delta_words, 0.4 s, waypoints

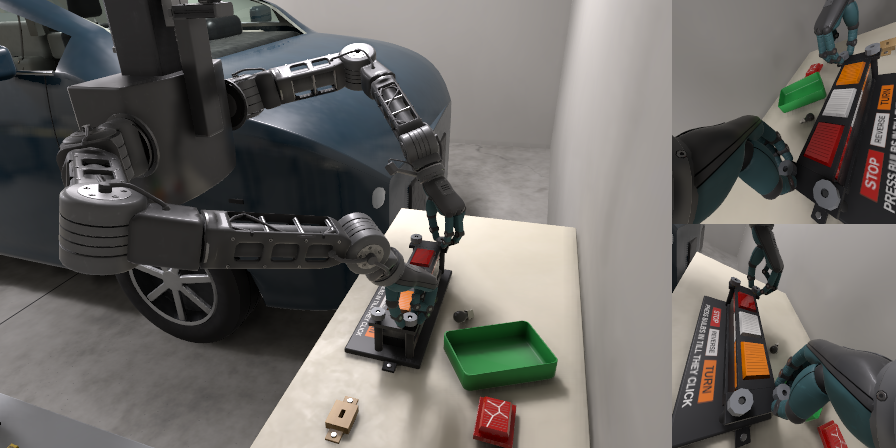R 101 557 711, 1 100 -1, 86 0 51, 18, tips 16 29 124, 24 61 126, 6 63 126, -10 42 57. L 213 553 989, 0 100 1, -54 -1 84, 18, tips 16 -30 124, 25 -63 125, 6 -63 125, -10 -42 56. Base. Camera 1517, -3 45 89, 100 6 0

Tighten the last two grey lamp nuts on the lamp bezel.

R right 1 up 1 near 2 cw 27 close 15t500514496i498491497m500491496r499501499 L near 1 cw 28 close 14t500487497i498508497m500506498r500500500 B500500500
